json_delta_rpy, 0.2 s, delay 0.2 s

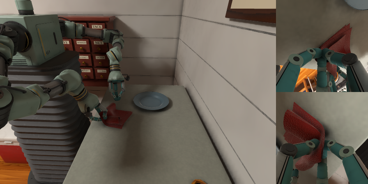R 389 -204 35, 40 23 -89, -91 24 -35, 0, tips 0 -13 147, 5 2 147, -5 4 147. L 440 -51 55, 11 -51 -85, 96 -16 21, 0, tips 0 7 147, 6 -4 148, -7 -4 148. Camera 584 -812 500, -3 88 -47, 100 4 1

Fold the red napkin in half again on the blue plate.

{"right": {"grip": 0.26}, "left": {"position": {"x": -1.0, "y": 0.5, "z": -0.4}, "rotation": {"roll": -0.2, "pitch": 0.0, "yaw": -0.2}}}
